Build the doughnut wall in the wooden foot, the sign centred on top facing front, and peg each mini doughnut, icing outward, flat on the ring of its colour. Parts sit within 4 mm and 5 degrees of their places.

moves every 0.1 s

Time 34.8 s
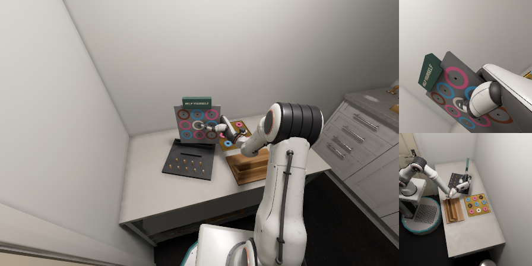C545 R509640408401504513512492599005t520550676i530578679m505576677r482573672l461574656e556558313 E508545

R548493481497495501500
R549493481497494500500
R549493482497494500500
R549494481497494501500
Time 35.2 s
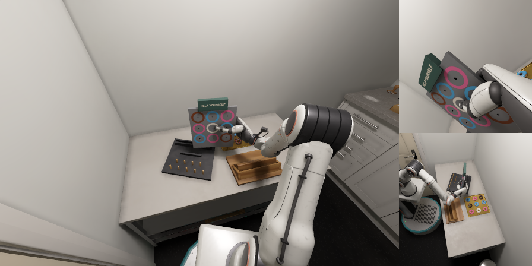C545 R529637400400505505505497600005t520550676i530578679m505576677r482573672l461574656e567556308 E508545

R550494480497494501500t505536485m501493497
R550494480497493501500
R550494480497493501500
R550494480497494501500
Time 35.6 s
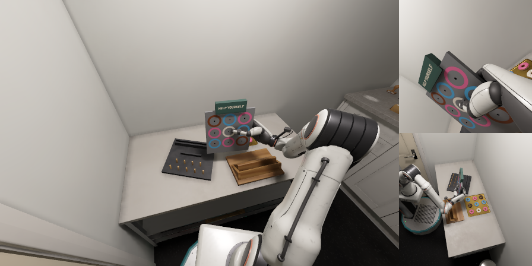C545 R550635391400504497497502600005t521550676i530578679m506576677r482573672l461574656e578558305 E508545

R551493480497494501500
R550494480497494501500
R550494480497494501500
R549494480496494501500
